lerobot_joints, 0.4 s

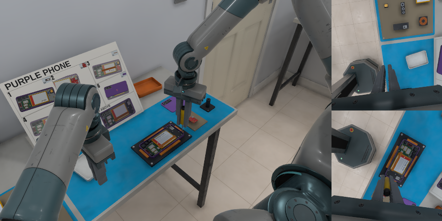R joints 142 -6 -138 107 -30 44 133, 495 41 931, 0 0 -100, 95 30 0, 14. L joints 104 69 -83 119 -76 104 -38, 476 391 976, 0 0 -100, 100 0 0, 9. Torso joints 583. Base. Camera 83 537 1545, 53 -53 -66, -70 -71 0
{"right_j1.pos": 141.6, "right_j2.pos": -5.9, "right_j3.pos": -138.4, "right_j4.pos": 106.8, "right_j5.pos": -30.5, "right_j6.pos": 43.6, "right_j7.pos": 133.0, "right_grip.pos": 11, "left_j1.pos": 103.6, "left_j2.pos": 68.6, "left_j3.pos": -83.3, "left_j4.pos": 119.0, "left_j5.pos": -76.0, "left_j6.pos": 104.4, "left_j7.pos": -37.7, "left_grip.pos": 7, "t1.pos": 582.6, "forward.pos": 0.0, "left.pos": 0.0, "turn_left.pos": 0.0}

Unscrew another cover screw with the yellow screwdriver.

{"right_j1.pos": 137.5, "right_j2.pos": -2.8, "right_j3.pos": -134.4, "right_j4.pos": 106.9, "right_j5.pos": -39.3, "right_j6.pos": 46.1, "right_j7.pos": 121.0, "right_grip.pos": 0, "left_j1.pos": 103.5, "left_j2.pos": 68.4, "left_j3.pos": -83.4, "left_j4.pos": 118.9, "left_j5.pos": -76.2, "left_j6.pos": 104.3, "left_j7.pos": -37.7, "left_grip.pos": 7, "t1.pos": 583.5, "forward.pos": 0.0, "left.pos": -0.1, "turn_left.pos": 0.0}
